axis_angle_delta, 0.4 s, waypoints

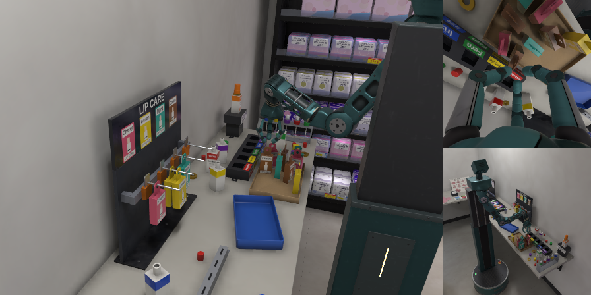R 284 406 160, 0 0 -100, -99 -15 0, 23, tips 0 -20 152, 17 10 152, -17 10 153. Base. Camera -1055 246 708, 88 23 -41, 28 -96 5

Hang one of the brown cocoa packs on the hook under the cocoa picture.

position: 0.1 0.1 -3.6; rotation: 0.64 -0.68 0.36 0.2; gripper: 2.3; thumb: 0.0 0.0 0.0; index: 0.0 0.0 0.0; middle: 0.0 0.0 0.0
base: 0.0 0.0 0.0
